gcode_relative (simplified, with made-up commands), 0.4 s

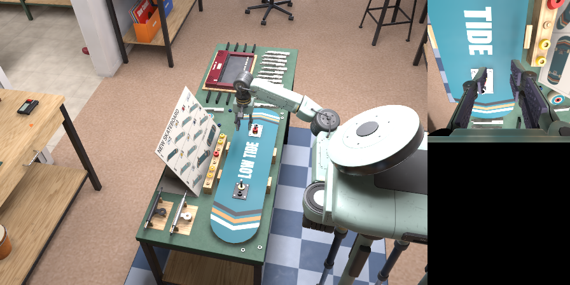R 578 -426 151, 0 0 -100, 100 0 0, 40. Base. Camera 336 786 1346, 21 -66 -72, -97 -24 -7

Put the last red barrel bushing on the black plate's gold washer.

G91 G1 X57.7 Y64.5 Z-6.3 A-0.1 B0.1 C-0.1 S39.5
